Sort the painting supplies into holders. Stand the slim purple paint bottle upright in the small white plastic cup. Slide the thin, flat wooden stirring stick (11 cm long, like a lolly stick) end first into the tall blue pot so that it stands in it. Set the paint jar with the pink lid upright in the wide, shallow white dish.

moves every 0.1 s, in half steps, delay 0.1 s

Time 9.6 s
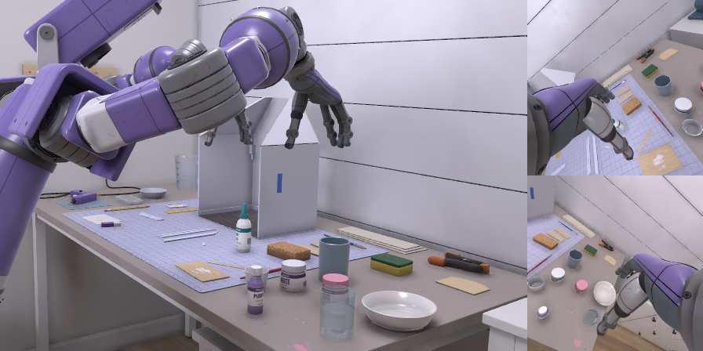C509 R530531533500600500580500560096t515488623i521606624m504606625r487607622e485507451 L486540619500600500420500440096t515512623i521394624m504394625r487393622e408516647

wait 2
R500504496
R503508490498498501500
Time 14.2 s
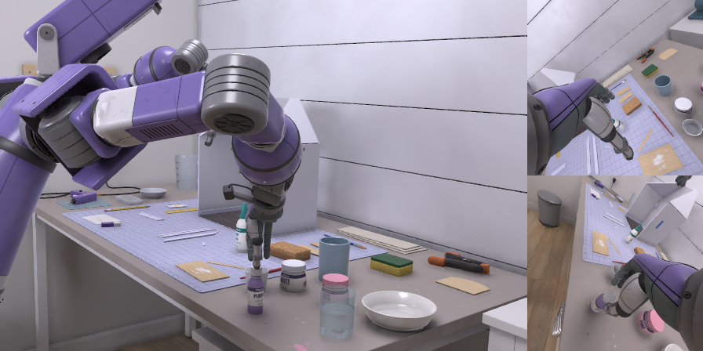C509 R504596552500600500489500599039t515521624i521573625m504576625r488576622e496509466 L486540619500600500420500440096t515512623i521394624m504394625r487393622e408516647

R500524500t500505500i500497500m500499500
R500514500t500500501i500499500
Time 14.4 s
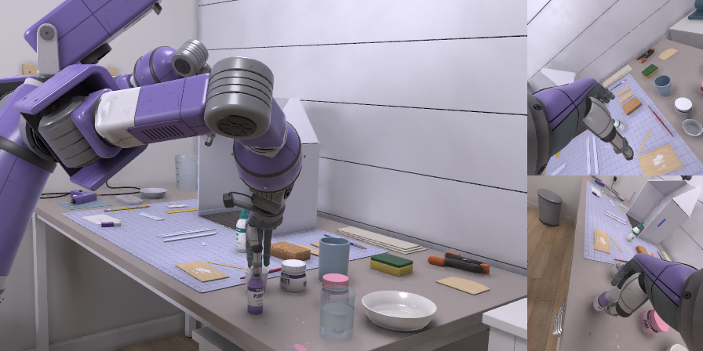C509 R504599552500600500488500599038t515521624i521572625m504575625r488573622e497510467 L486541619500600500420500440096t515512623i521394624m504394625r487393622e408516647

Rt500505500i500497500m500497500
Rt500498500i500502500m500498500
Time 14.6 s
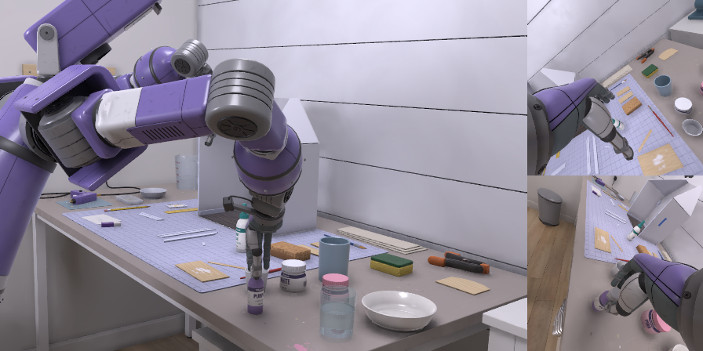C509 R504600552500600500488500599035t515522624i521571625m504574625r488573622e497511468 L486540619500600500420500440096t515512623i521394624m504394625r487393622e408516647

Rt500502500i500498500m500498500r500497500
Rt500507500i500492500m500493500r500491500
Rt500511500i500488500m500488500r500488500
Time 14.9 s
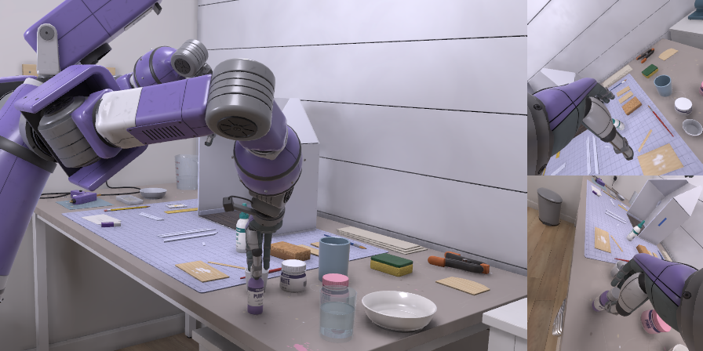C509 R504600552500600500488500599034t515523624i521571625m504572625r488572622e497511468 L486540619500600500420500440096t515512623i521394624m504394625r487393622e408516647

Rt500504500i500495500m500489500r500494500
Rt500501500i500498500m500495500r500495500
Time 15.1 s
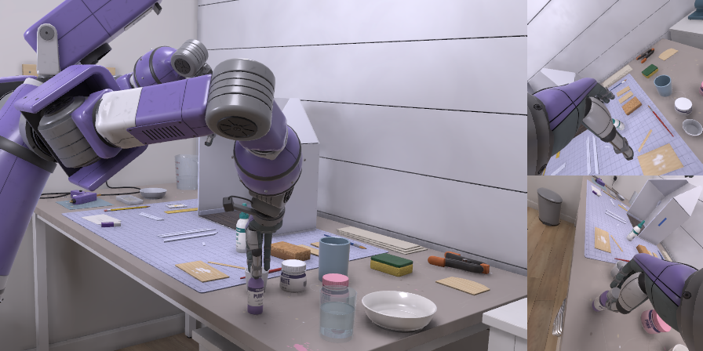C509 R504600552500600500488500599020t515529624i521563626m504566625r488565622e497511468 L486540619500600500420500440096t515512623i521394624m504394625r487393622e408516647

Rt500503499i500497499m500500499r500494500
Rt501510497i500494498m500500499
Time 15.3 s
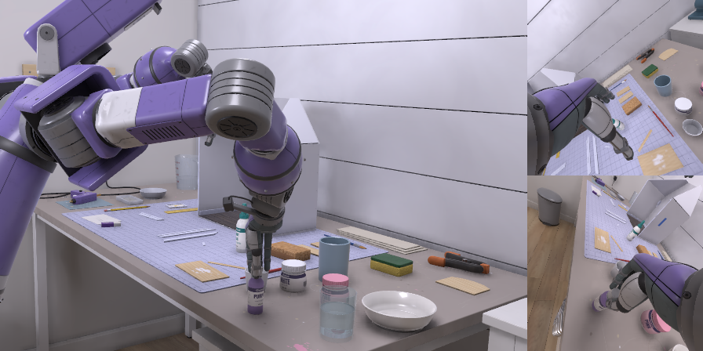C509 R504600552500600500488500599019t515528625i521562626m504562626r488562622e497511468 L486540619500600500420500440096t515512623i521394624m504394625r487393622e408516647

Rt501512497i500493498m500499499
Rt500510497m500497499
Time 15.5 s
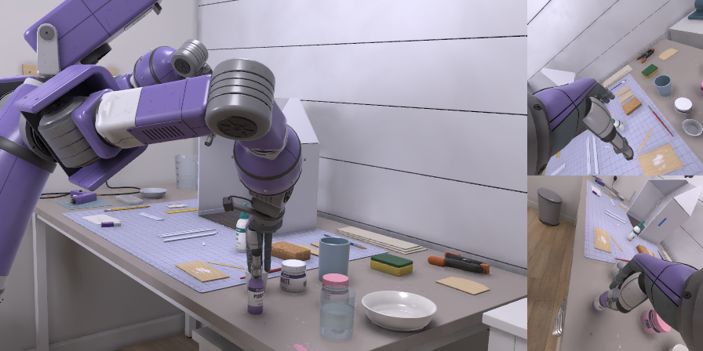C509 R504600552500600500488500599017t515530624i521561625m504564625r488557622e497511468 L486540619500600500420500440096t515512623i521394624m504394625r487393622e408516647

hold
hold
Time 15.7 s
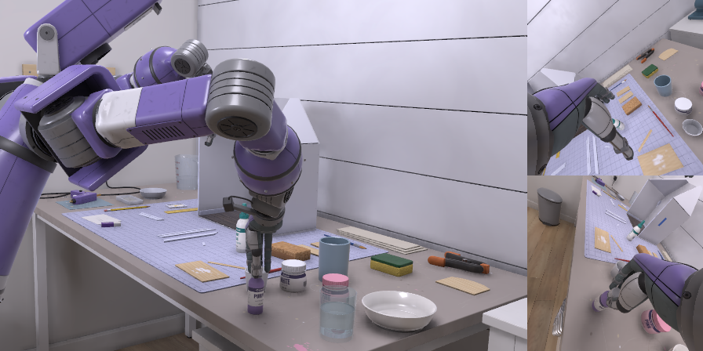C509 R504600552500600500488500599016t515531624i521561625m504564625r488557622e497511468 L486540619500600500420500440096t515512623i521394624m504394625r487393622e408516647

hold
R499484503
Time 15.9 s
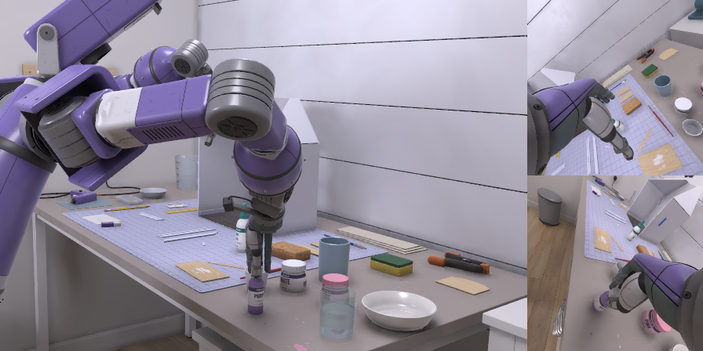C509 R504600552500600500488500599016t515531624i521561625m504564625r488556622e497511468 L486540619500600500420500440096t515512623i521394624m504394625r487393622e408516647

R500464506
R501442519500506500500
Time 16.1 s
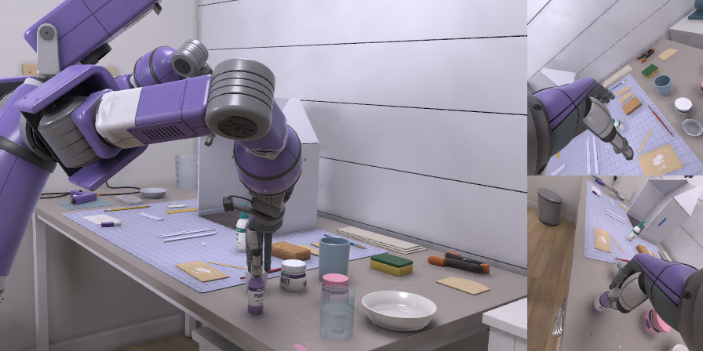C509 R504599552500600500488500599016t515531624i521561625m504564625r488556622e497510468 L486541619500600500420500440096t515512623i521394624m504394625r487393622e408516647

R499432535500512500500
R500436560500518500500t502510498i499493498m501496499
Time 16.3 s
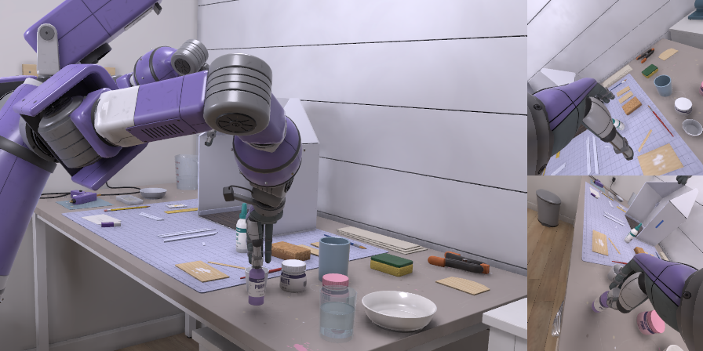C509 R504594553500600500490500600016t515531624i521561625m504564625r488556622e496508467 L486540619500600500420500440096t515512623i521394624m504394625r487393622e408516647

R500450582500520500500t502511497i499492498m501495498e504416595
R500474592500520500500t502513496i499491497e504424619
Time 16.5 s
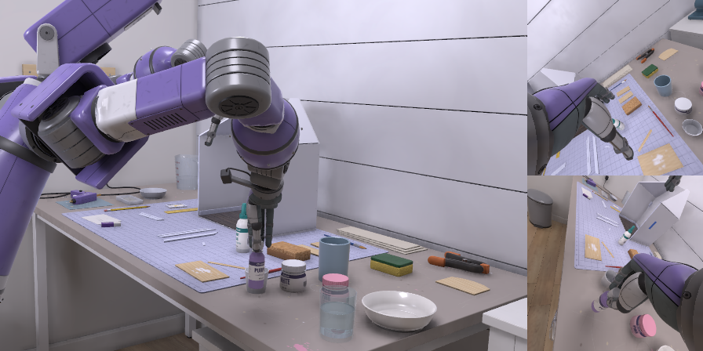C509 R504587559500600500496500600016t515531624i521561625m504564625r488556622e496501472 L486540619500600500420500440096t515512623i521394624m504394625r487393622e408516647

R502492592500520500500e503452615
R500500582500518500500e502474596
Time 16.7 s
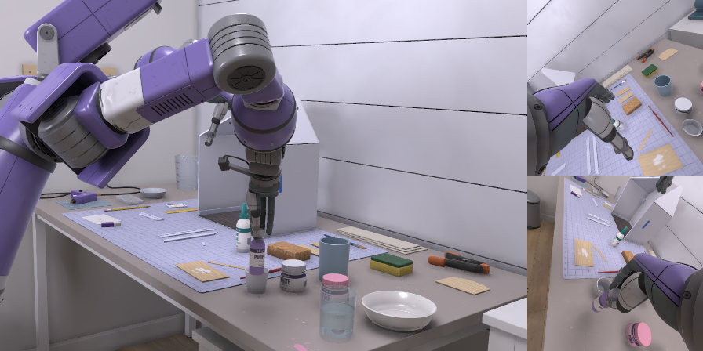C509 R504583568500600500503500600016t516531624i521561626m504563625r488556622e497493484 L486540619500600500420500440096t515512623i521394624m504394625r487393622e408516647

R499500567502514499500e502494570
R500500548502508499500e506506541
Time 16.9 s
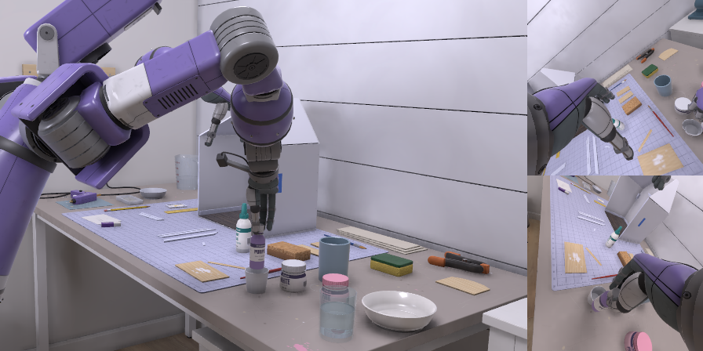C509 R504584577500600499510501599015t516531624i521561625m504563625r488556622e497490495 L486541619500600500420500440096t515512623i521394624m504394625r487393622e408516647

R502502532e506510526
R505500517500502500500e503506514
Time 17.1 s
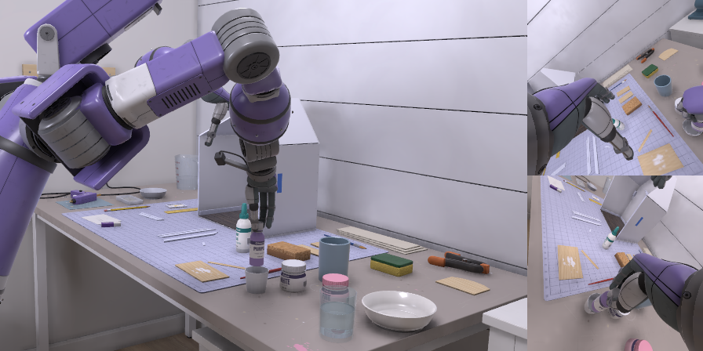C509 R504584583500600500513500599015t516531624i521561625m504563625r488556622e497490500 L486540619500600500420500440096t515512623i521394624m504394625r487393622e408516647

R502500506e501502504
R500498500502502499500e500500496
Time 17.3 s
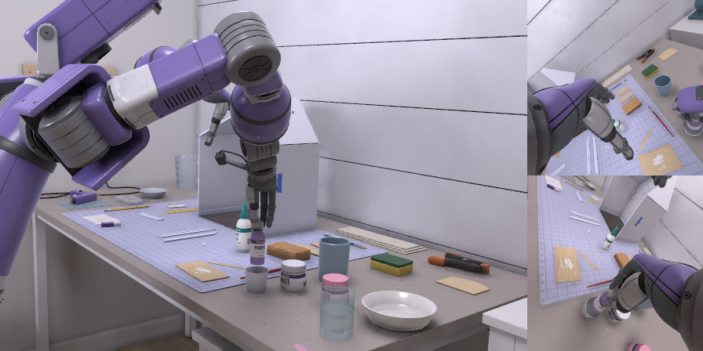C509 R504584585500600499514501599015t516531624i521561625m504563625r488556622e498491502 L486541619500600500420500440096t515512623i521394624m504394625r487393622e408516647

Re499500498
hold
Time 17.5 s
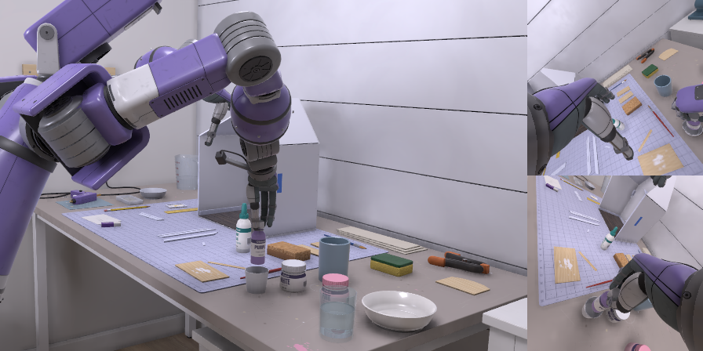C509 R504584585500600500514500599015t516531624i521561625m504563625r488556622e498491502 L486540619500600500420500440096t515512623i521394624m504394625r487393622e408516647

hold
R500512500e507514497
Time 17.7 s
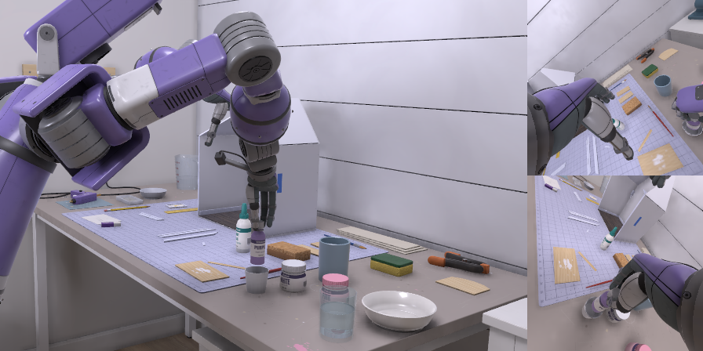C509 R504584585500600500515500599015t516531624i521561625m504563625r488556622e498491502 L486541619500600500420500440096t515512623i521394624m504394625r487393622e408516647

R497528499e517534493
R497546499e523552493
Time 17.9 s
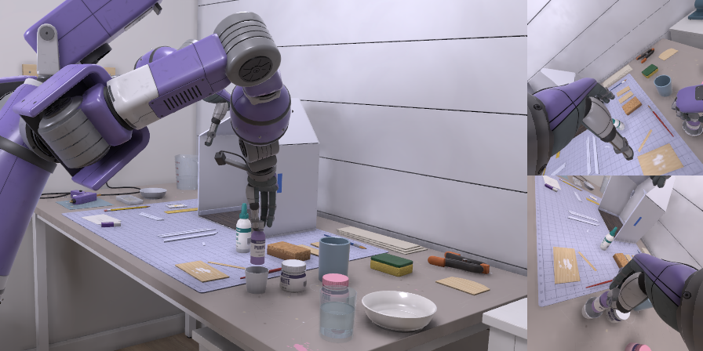C509 R504585585500600500515500599015t516531624i521561625m504563625r488556622e498492502 L486540619500600500420500440096t515512623i521394624m504394625r487393622e408516647

R500552500e523558493
R500548500e520560492
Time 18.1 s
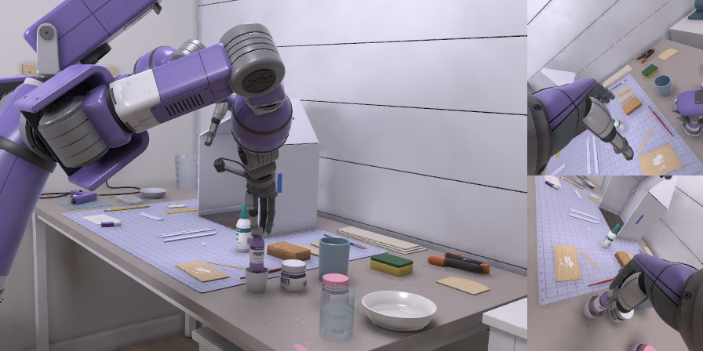C509 R504589585500600500515500599015t516531624i521561625m504563625r488556622e501497501 L486540619500600500420500440096t515512623i521394624m504394625r487393622e408516647

R500540500e518560486
R500530500e513546489
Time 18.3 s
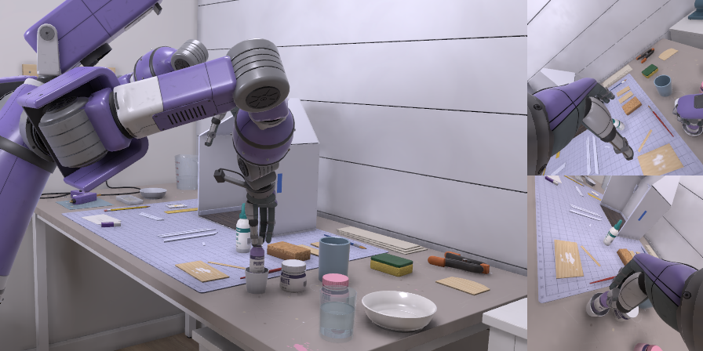C509 R504595585500600500515500599015t516531624i521561625m504563625r488556622e503503500 L486541619500600500420500440096t515512623i521394624m504394625r487393622e408516647

R502522499e508532493
Re503514497
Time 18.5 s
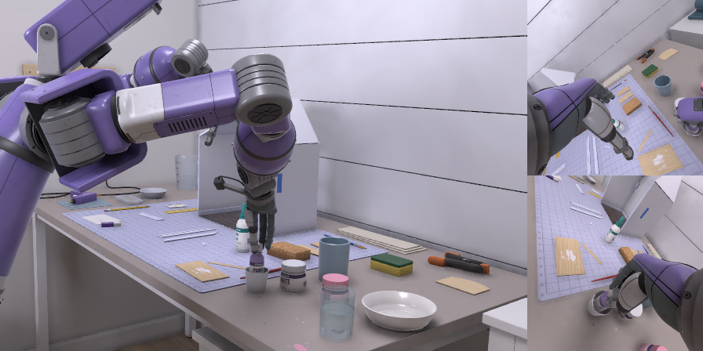C509 R504598585500600500515500599015t516531624i521561625m504563625r488556622e504508499 L486540619500600500420500440096t515512623i521394624m504394625r487393622e408516647

R500502500
hold
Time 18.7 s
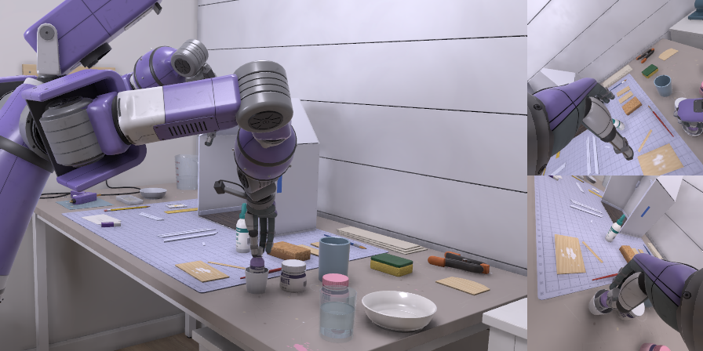C509 R504599585500600500515500599015t516531624i521561625m504563625r488556622e505510499 L486540619500600500420500440096t515512623i521394624m504394625r487393622e408516647

hold
R500500500
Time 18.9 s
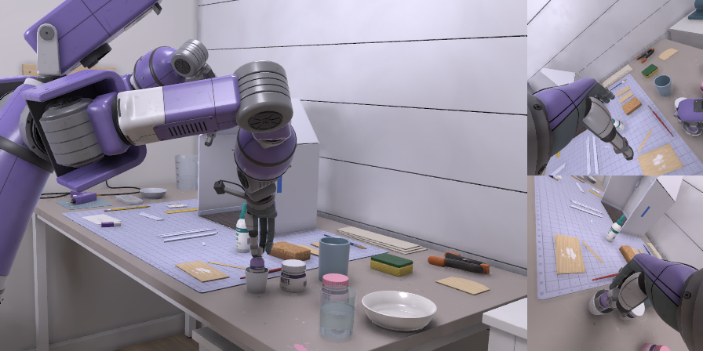C509 R504599585500600500515500599015t516531624i521561625m504563625r488556622e505510499 L486541619500600500420500440096t515512623i521394624m504394625r487393622e408516647

Rt501509497i500494498m500496498
Rt500503499i500498499m500499499
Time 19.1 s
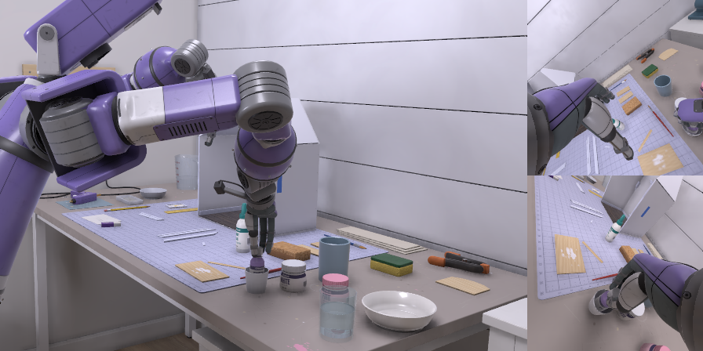C509 R504599585500600500515500599015t516531624i521561625m504563625r488556622e505510499 L486540619500600500420500440096t515512623i521394624m504394625r487393622e408516647

Rt500499500i500501500m500501500r500501500
Rt500499500i500501500m500502500r500502500
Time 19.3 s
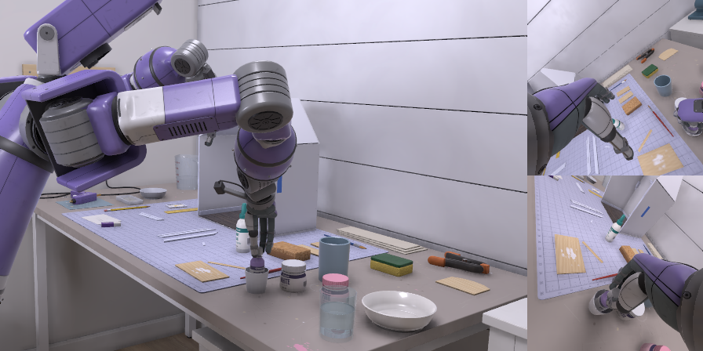C509 R504599585500600500515500599017t515530624i521561625m504564625r488556622e505510499 L486540619500600500420500440096t515512623i521394624m504394625r487393622e408516647

Rt500499500i500502500m500502500r500503500
Rt500498500i500502500m500503500r500503500
Rt500496500i500504500m500503500r500504500
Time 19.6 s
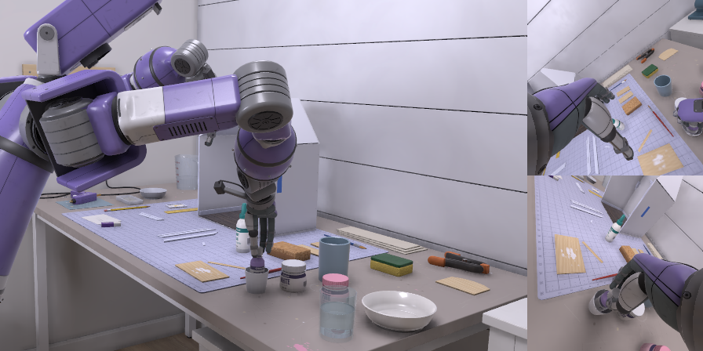C509 R504599585500600500515500599020t515529624i521563625m504566625r488559622e505510499 L486540619500600500420500440096t515512623i521394624m504394625r487393622e408516647

Rt500497500
Ri500504500r500505500
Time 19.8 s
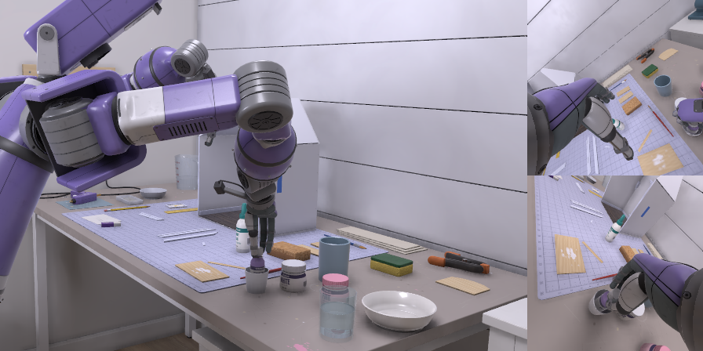C509 R504599585500600500515500599025t515527624i521565625m504568625r488561622e505510499 L486540619500600500420500440096t515512623i521394624m504394625r487393622e408516647

Rr500507500
R500498500t500497500i500503500m500502500r500508500
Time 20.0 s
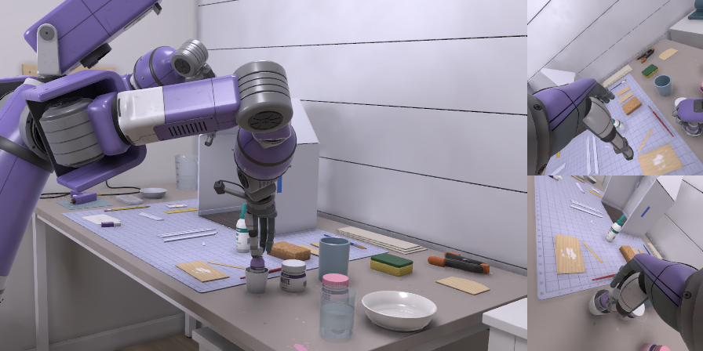C509 R504599585500600500515500599027t515526624i521567625m504568625r488564622e505510499 L486540619500600500420500440096t515512623i521394624m504394625r487393622e408516647

R500490500t500493500i500506500m500506500r500509500e500500494
R500478500e498494490
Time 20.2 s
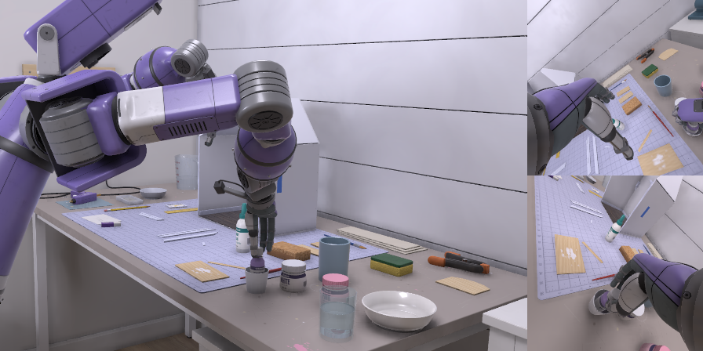C509 R504599585500600500515500599030t515524624i521569625m504569625r488570622e505510499 L486541619500600500420500440096t515512623i521394624m504394625r487393622e408516647

R500462500r500504500e497492482
R500454500e494480481
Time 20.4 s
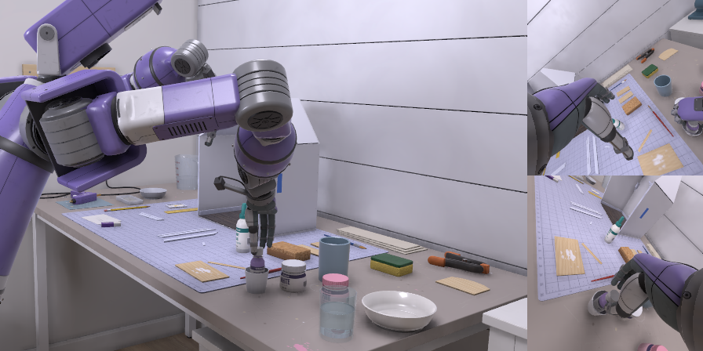C509 R504596585500600500515500599038t515520624i521573625m504573625r488574622e504510497 L486540619500600500420500440096t515512623i521394624m504394625r487393622e408516647

R500458500e494478490
R498468501e495484493
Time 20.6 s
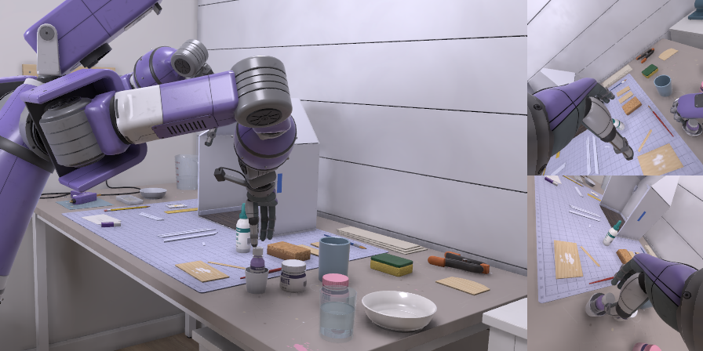C509 R504591585500600500515500599039t515519624i521574625m504574625r488575622e504508495 L486541619500600500420500440096t515512623i521394624m504394625r487393622e408516647

R498484501e497492499
R500494500e499498498
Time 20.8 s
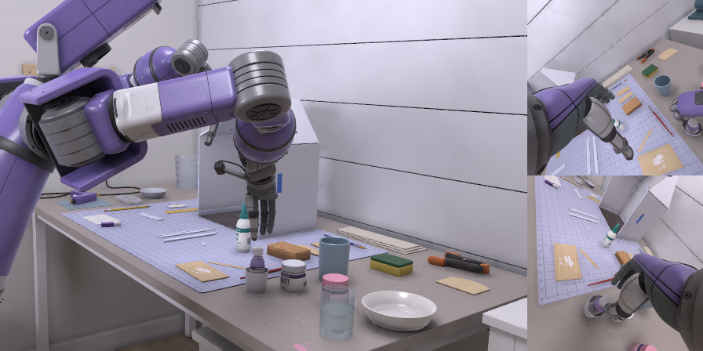C509 R504588585500600500515500599040t515519624i521574625m504574625r488575622e503506495 L486540619500600500420500440096t515512623i521394624m504394625r487393622e408516647

hold
hold
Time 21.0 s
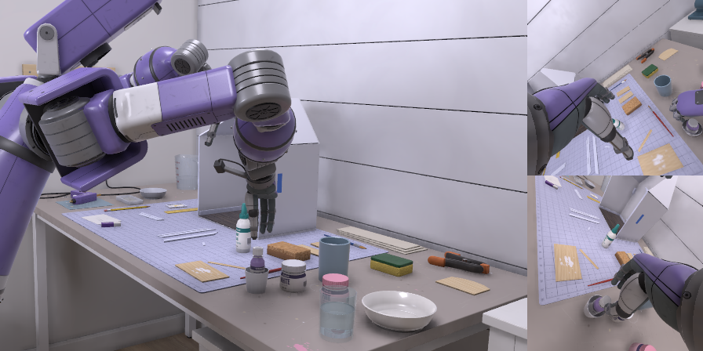C509 R504588585500600500515500599040t515519624i521574625m504574625r488575622e503506495 L486541619500600500420500440096t515512623i521394624m504394625r487393622e408516647

Ri500501500
Rt500497501i499505501m500496498r500499499
Rt500487502i498515502m500483488r500486494
Rt500477501i496524500m501471468r501470476
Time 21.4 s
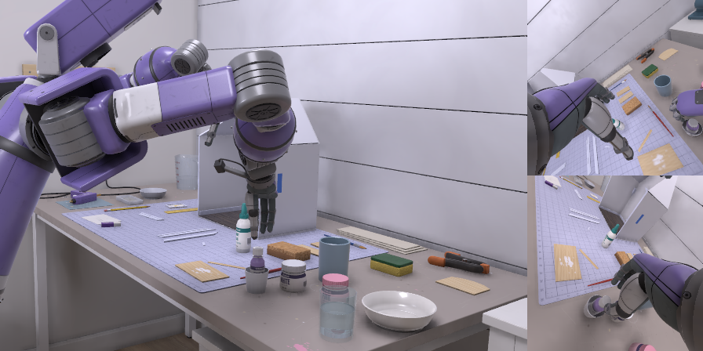C509 R504588585500600500515500599041t515518624i521576626m504573624r488575622e503506494 L486540619500600500420500440096t515512623i521394624m504394625r487393622e408516647

Rt500475498i495524497m502477459r502469458
Rt500482497i496515496m502489466r500482458
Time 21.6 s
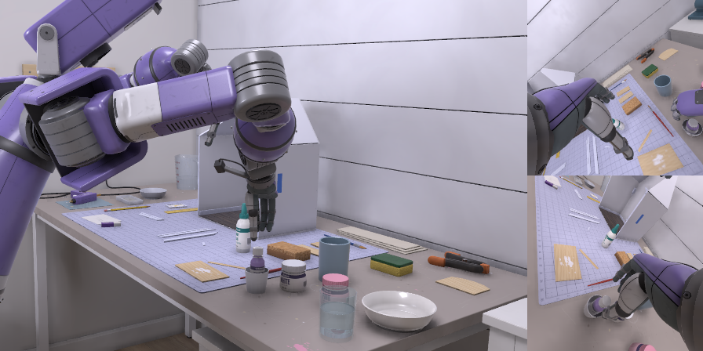C509 R504588585500600500515500599052t515506626i519590627m505554609r490557612e503506494 L486540619500600500420500440096t515512623i521394624m504394625r487393622e408516647

Rm501498483r501495475
Rm500500493r501499490
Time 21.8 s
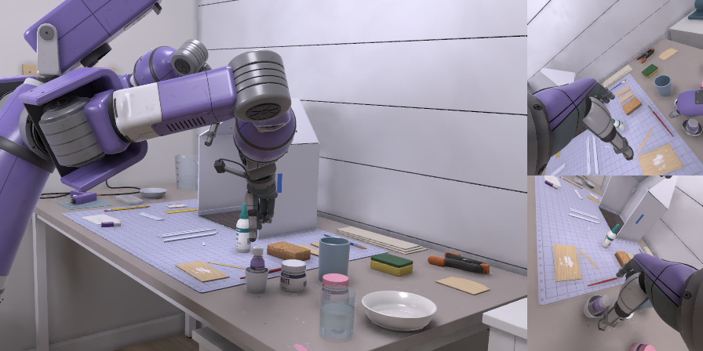C509 R504588585500600500515500599067t515491624i516603624m506544581r489540579e503506494 L486540619500600500420500440096t515512623i521394624m504394625r487393622e408516647

Ri500501500r501500494
Rr500501496
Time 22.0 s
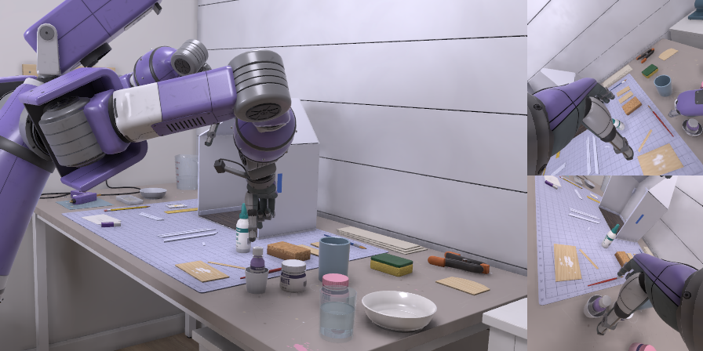C509 R504588585500600500515500599071t515488623i515605624m506543575r490539571e503506494 L486540619500600500420500440096t515512623i521394624m504394625r487393622e408516647

Rr500501497
hold
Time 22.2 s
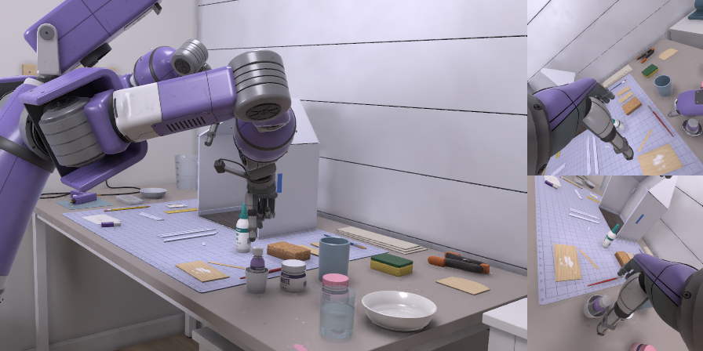C509 R504588585500600500515500599072t515488623i515606624m506544574r490540567e503506494 L486540619500600500420500440096t515512623i521394624m504394625r487393622e408516647

Lm500503500
Li498500500m500520498r500513502
Li496500500m500547483r500540494
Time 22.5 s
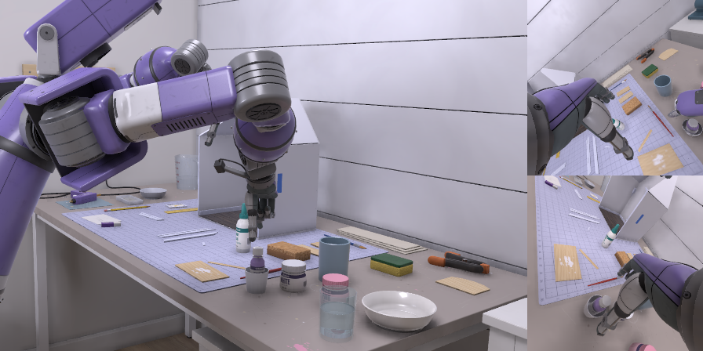C509 R504588585500600500515500599072t515488623i515606624m506544574r490540566e503506494 L486540619500600500420500440096t515512623i521394624m504394625r487393622e408516647

Li495500500m502555459r502560468
Lm502537455r503549450
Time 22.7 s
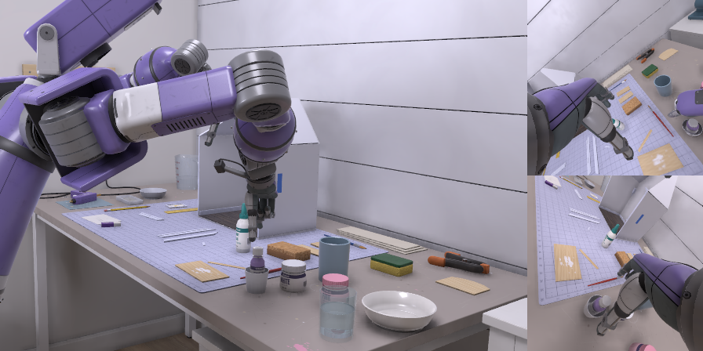C509 R504588585500600500515500599072t515488623i515606624m506544574r490540566e503506495 L486540619500600500420500440090t515512623i519394624m504420621r487412623e408516647

Li498500500m502513469r503522454
hold
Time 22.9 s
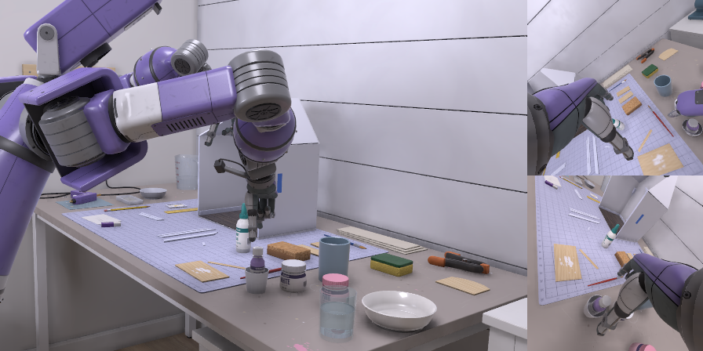C509 R504588585500600500515500599072t515488623i515606624m506544574r490540566e503506495 L486540619500600500420500440072t515512623i516395624m506454587r489456591e408516647

hold
R502484499 L497518503500498500500t500499500i500501500
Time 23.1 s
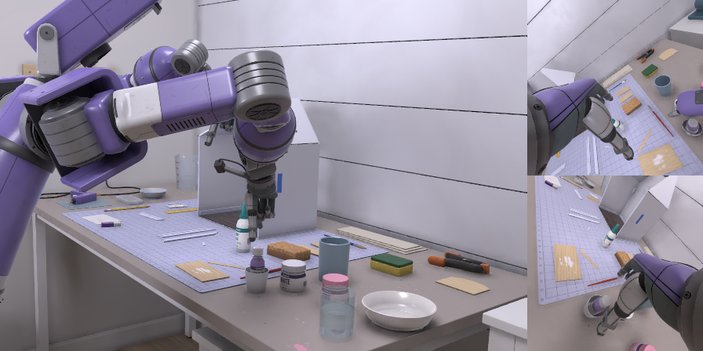C509 R504588585500600500515500599072t515488623i515606624m506544574r490540566e503506495 L486540619500600500420500440072t515512623i515395624m506456575r490460568e408516647

R507464495 L495540509499496498500t500494502i500507502
R523444487 L491568514496490495500t500489501i500512501
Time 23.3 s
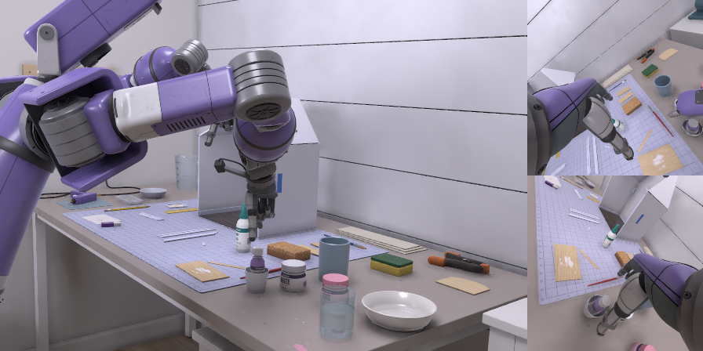C509 R504587585500600500515500599072t515488623i515606624m506544574r490540566e503505494 L486542619500600500420500440071t515512623i515395624m506456575r490460566e407517647

R542434477 L488588518492484490500t500486500i500515497
R566436465 L484604519491480488500t500489498i500511494
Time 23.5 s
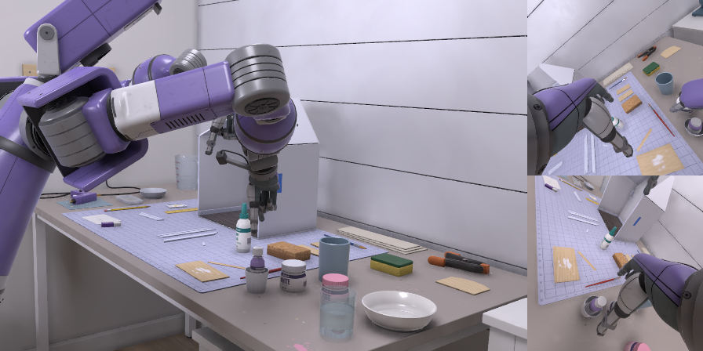C509 R506582584500600500515500599072t515488623i515606624m506544574r490540566e502503492 L485548621502600499422501437062t515506625i515402626m506456575r490460566e405521648

R582448457 L483612522491478488500t500491493i500511487e461562516
R590464451 L483612522491478488500t500489486i501511486e461558511
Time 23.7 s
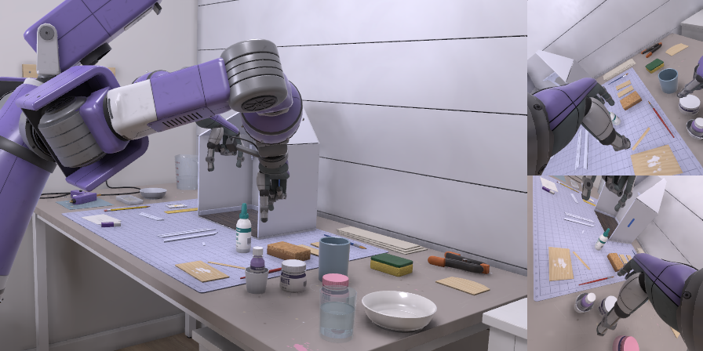C509 R512575581500600500515500599072t515488623i515606624m506544574r490540566e501502486 L483559623506600496427501432048t515497624i515413622m506456575r490460566e402528651

R591476448 L483610522492478490500t500490485i501510490e464562506
R595480447 L483614522489478489500t501490489i501510495e462564502
